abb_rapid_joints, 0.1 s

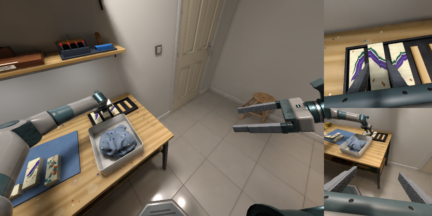R joints -2 57 44 139 -71 91 0, 393 -346 348, 47 63 -62, 74 -67 -12, 128. L joints 69 40 -83 76 -138 71 81, 799 401 50, 45 32 -83, 58 -82 0, 49. Torso joints 744. Base. Camera 137 -9 675, 73 -7 -68, -10 -100 0
T_ROB_R: MoveAbsJ [-1.6,56.8,44.4,139.4,-71.5,90.8,-0.4], vmax, fine, tool0;
T_ROB_R: g_MoveTo 128.0;
T_ROB_L: MoveAbsJ [68.6,40.1,-83.0,76.4,-138.1,71.1,80.9], vmax, fine, tool0;
T_ROB_L: g_MoveTo 49.4;
Set_torso [744.4];
Set_base [0.0,0.0,0.0];

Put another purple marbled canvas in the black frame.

T_ROB_L: MoveAbsJ [67.6,39.6,-83.1,75.3,-138.8,69.9,81.2], vmax, fine, tool0;
T_ROB_L: g_MoveTo 37.4;
Set_base [0.0,-0.1,0.0];
